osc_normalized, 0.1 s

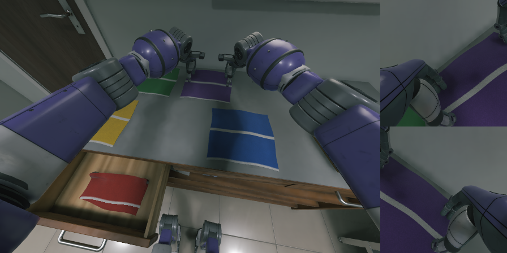R 746 -99 833, 0 0 -100, 100 2 0, 50, tips 15 15 125, 21 79 126, 4 80 125, -13 80 122. L 753 87 834, 0 0 -100, -100 10 0, 50, tips 15 -14 124, 21 -79 125, 4 -80 125, -13 -81 122. Base. Head 8 56. Camera 177 10 1226, 55 8 -83, 14 -99 0

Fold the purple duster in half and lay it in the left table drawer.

[-0.002, -0.006, -0.027, 0.000, 0.000, 0.000, -0.04, 0.000, 0.000, 0.000, 0.000, 0.000, 0.000, 0.000, 0.000, 0.000, 0.000, 0.000, 0.000, 0.000, 0.001, -0.024, 0.000, 0.000, 0.000, -0.05, 0.000, 0.000, 0.000, 0.000, 0.000, 0.000, 0.000, 0.000, 0.000, 0.000, 0.000, 0.000, 0.000, 0.000, 0.000, 0.000, 0.000]
